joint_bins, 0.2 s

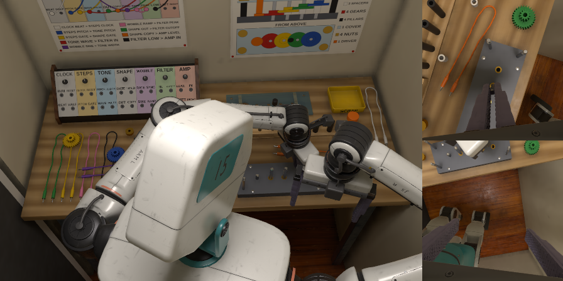R joints 131 58 -90 127 -51 104 -106, 280 -220 269, 0 0 -100, 0 -100 0, 128. L joints 99 -10 -101 65 98 -72 30, 491 -149 83, 14 -15 -98, -70 -71 1, 9. Torso joints 363. Base. Camera -210 -135 1178, 54 20 -82, 30 -95 -3

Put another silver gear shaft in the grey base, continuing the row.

128 128 128 128 128 128 128 255 125 128 126 128 126 131 129 1 128 128 128 128
